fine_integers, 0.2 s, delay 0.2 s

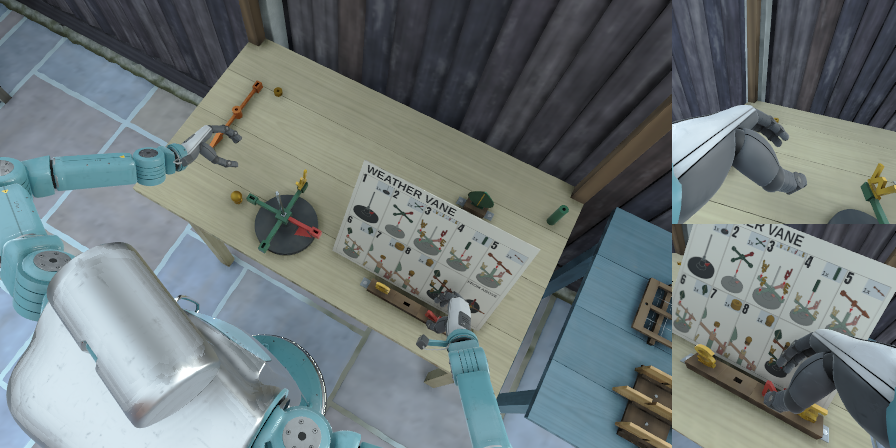R 415 -353 93, 0 38 -93, 100 0 1, 42, tips 15 19 125, 24 75 125, 7 75 126. L 510 270 153, 38 -66 -65, -87 -50 0, 56, tips 15 -11 124, 21 -82 126, 4 -83 125. Base. Camera 116 -272 1266, 30 19 -94, 51 -86 -1
41496,-35322,9259,-20052,-20160,-4009,4165,1502,1855,12458,2388,7513,12514,687,7527,12556,51000,27045,15341,21823,-12616,10096,5626,1487,-1122,12449,2127,-8238,12556,419,-8258,12549,0,0,0

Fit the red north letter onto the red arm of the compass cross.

41464,-35266,7216,-20067,-20156,-3995,2934,1507,2565,12461,2388,7113,12514,686,6810,12558,51022,27027,15336,21824,-12615,10093,5647,1482,-1134,12451,2121,-8321,12549,423,-8264,12545,2,7,0
